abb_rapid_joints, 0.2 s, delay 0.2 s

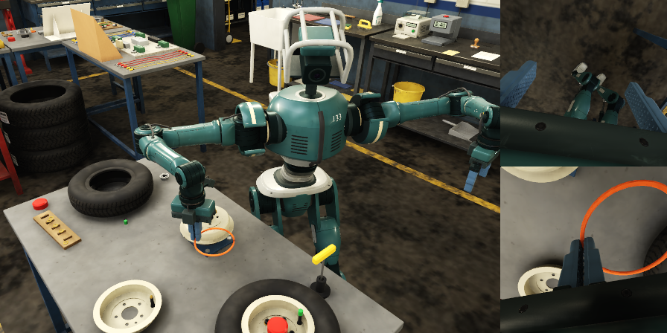R joints 90 91 -83 115 -87 97 -129, 341 -435 156, 0 1 -100, 45 89 0, 4. L joints 144 80 -127 106 -77 104 -124, 373 427 246, 0 0 -100, 52 -85 0, 110. Torso joints 412. Base. Camera 1214 -484 922, -83 19 -53, 22 97 1
T_ROB_R: MoveAbsJ [90.1,91.3,-83.0,115.2,-86.5,96.6,-129.2], vmax, fine, tool0;
T_ROB_R: g_MoveTo 3.8;
T_ROB_L: MoveAbsJ [144.1,79.7,-126.8,105.8,-77.2,103.8,-123.9], vmax, fine, tool0;
T_ROB_L: g_MoveTo 110.0;
Set_torso [411.9];
Set_base [0.0,0.0,0.0];

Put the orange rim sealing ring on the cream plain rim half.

T_ROB_R: MoveAbsJ [90.1,91.8,-83.0,115.4,-86.5,96.4,-129.7], vmax, fine, tool0;
T_ROB_R: g_MoveTo 0.0;
T_ROB_L: MoveAbsJ [144.6,80.0,-126.5,106.6,-77.2,104.2,-123.2], vmax, fine, tool0;
Set_base [-17.7,-9.0,-3.7];
